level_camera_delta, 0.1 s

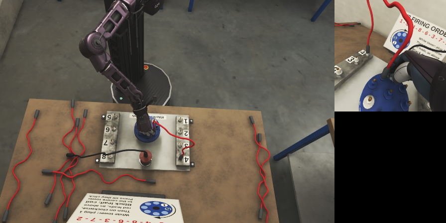R 22 1106 438, 36 93 -4, 7 -7 -99, 0, tips 5 37 102, 19 53 108, 4 46 105, -8 33 56, -18 33 50. Base. Camera 2069, 7 90 44, 100 -8 0

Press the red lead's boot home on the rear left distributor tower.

R501498501500500500499t507494505i498488497m500497499r500500499l500500500 B500500500
